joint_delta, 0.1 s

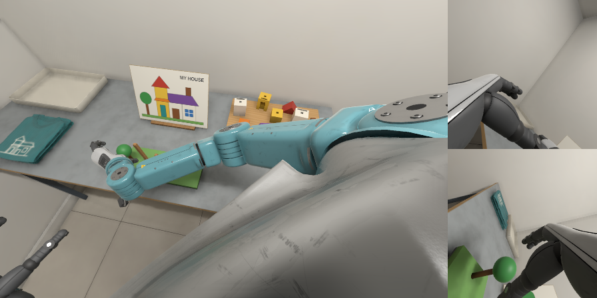R joints 50 -1 -82 74 -25 -67 52, 556 61 136, 61 -29 -74, 74 54 40, 96, tips 15 -12 123, 21 104 125, 4 104 126. L joints -36 26 1 131 46 12 52, 366 232 277, 69 -73 -1, -71 -66 -25, 96, tips 15 12 123, 21 -106 124, 4 -106 125. Torso joints 380. Base. Head -38 58. Camera 99 -42 642, 42 -33 -85, -62 -79 0

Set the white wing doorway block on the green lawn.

R504503505515507491488497t500505501i500495500m500492499 B500500500
